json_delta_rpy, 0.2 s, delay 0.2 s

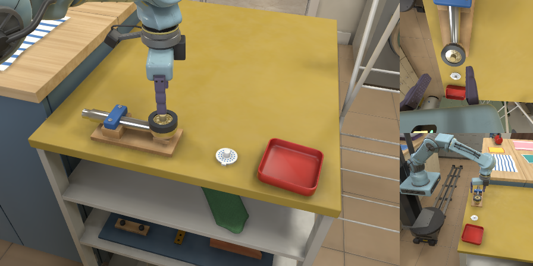R 637 -247 127, -2 -1 -100, 96 30 -2, 72. Base. Camera 103 -461 515, 72 19 -67, 27 -96 2

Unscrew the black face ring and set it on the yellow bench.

{"arm": {"position": {"x": 0.1, "y": -0.1, "z": -4.7}, "rotation": {"roll": 0.0, "pitch": -0.1, "yaw": -0.5}}}
